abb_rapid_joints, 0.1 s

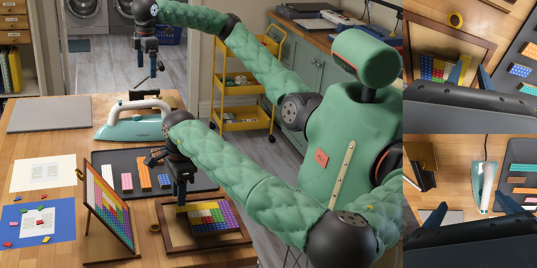R joints 8 107 17 113 -64 105 -152, 527 -567 1135, 0 0 -100, 0 100 0, 110. L joints 105 26 -90 112 104 -90 -103, 637 -56 956, 0 0 -100, -15 -99 0, 35. Torso joints 478. Camera 1068 863 1669, -42 -78 -46, -89 46 3
T_ROB_R: MoveAbsJ [8.3,107.0,17.0,112.8,-63.9,105.4,-152.2], vmax, fine, tool0;
T_ROB_R: g_MoveTo 110.0;
T_ROB_L: MoveAbsJ [104.6,25.6,-90.4,111.5,103.9,-90.4,-102.6], vmax, fine, tool0;
T_ROB_L: g_MoveTo 35.4;
Set_torso [477.5];

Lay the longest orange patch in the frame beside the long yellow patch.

T_ROB_R: MoveAbsJ [8.2,107.0,17.0,112.8,-63.9,105.3,-152.2], vmax, fine, tool0;
T_ROB_L: MoveAbsJ [105.6,22.0,-91.0,109.1,104.8,-89.7,-92.0], vmax, fine, tool0;
